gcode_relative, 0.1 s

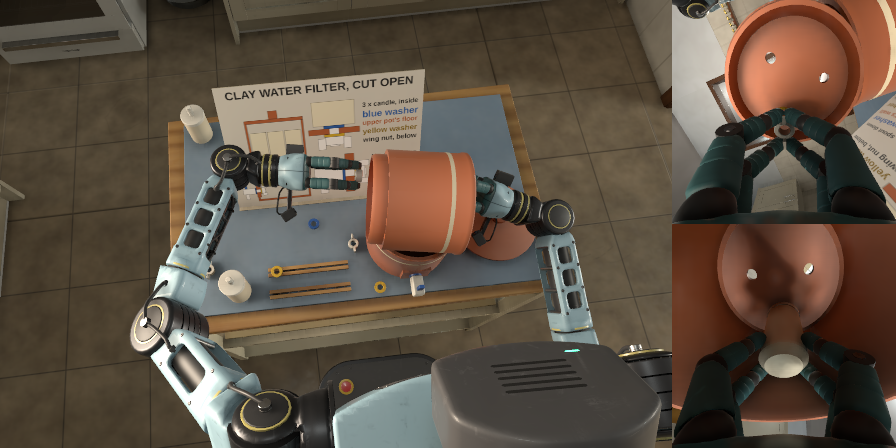R 462 -76 1097, 36 91 21, -59 5 80, 34, tips 19 -25 131, 19 25 130, -19 24 130, -19 -25 131. L 488 81 1103, -16 -99 -3, 37 -4 -93, 0, tips 19 7 129, 19 -7 130, -19 -6 131, -19 8 130. Base. Camera 116 150 1941, 32 -3 -95, -11 -99 0

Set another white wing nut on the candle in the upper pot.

T1 G91 G1 X0.0 Y0.0 Z0.0 A0.0 B0.0 C0.0 S18.8
T2 G91 G1 X-0.2 Y-1.5 Z0.5
